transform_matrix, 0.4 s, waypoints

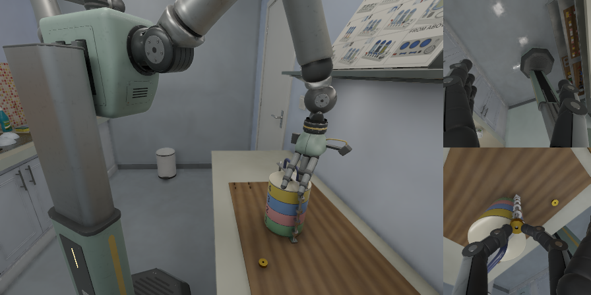R 179 -631 1075, 0 0 -100, -96 26 -1, 12, tips 0 -16 145, 23 102 129, 0 14 146, -23 102 129. L 429 362 1371, 0 0 -100, 0 -100 0, 126, tips 0 76 145, 23 -74 147, 0 -74 147, -23 -74 147. Base. Camera -412 -633 1367, 85 40 -35, 44 -90 2
right matrix: -0.264 -0.964 0.005 0.179 -0.964 0.264 -0.002 -0.631 0.001 -0.005 -1.000 1.075; gripper: 0.012; thumb: 0.000 -0.016 0.145; index: 0.023 0.102 0.129; middle: 0.000 0.014 0.146; ring: -0.023 0.102 0.129
left matrix: 1.000 0.000 -0.002 0.429 0.000 -1.000 -0.001 0.362 -0.002 0.001 -1.000 1.371; gripper: 0.126; thumb: 0.000 0.076 0.145; index: 0.023 -0.074 0.147; middle: 0.000 -0.074 0.147; ring: -0.023 -0.074 0.147
base: 0.000 0.000 0.000

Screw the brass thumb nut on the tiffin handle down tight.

right matrix: -0.923 -0.386 0.006 0.181 -0.386 0.923 -0.002 -0.629 -0.005 -0.005 -1.000 1.071; gripper: 0.014; thumb: 0.000 -0.016 0.144; index: 0.023 0.103 0.129; middle: 0.000 0.015 0.147; ring: -0.023 0.103 0.129
left matrix: 1.000 0.000 -0.001 0.430 0.000 -1.000 -0.001 0.361 -0.001 0.001 -1.000 1.371
